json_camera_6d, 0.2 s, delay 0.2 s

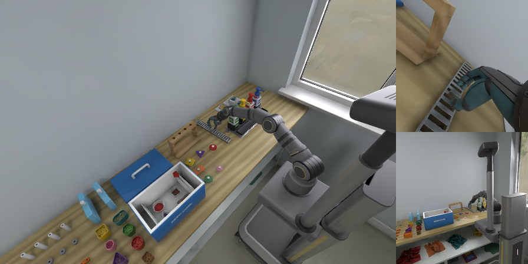R 103 -37 1402, -5 75 66, -72 -48 50, 32, tips 13 17 104, 20 61 105, 5 62 105. Base. Camera 1059, -6 -67 -74
{"arm": {"position": [0.103, -0.037, 1.402], "rotation": [-0.687, 0.453, -0.568, -0.725, -0.477, 0.497], "gripper": 0.032, "thumb": [0.013, 0.017, 0.104], "index": [0.020, 0.061, 0.105], "middle": [0.005, 0.062, 0.105]}, "base": [0.000, 0.000, 0.000]}

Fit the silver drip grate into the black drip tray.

{"arm": {"position": [0.102, -0.027, 1.411], "rotation": [-0.687, 0.453, -0.568, -0.726, -0.476, 0.497], "gripper": 0.023, "thumb": [0.013, 0.020, 0.104], "index": [0.020, 0.058, 0.105], "middle": [0.005, 0.055, 0.105]}, "base": [0.000, 0.000, 0.000]}
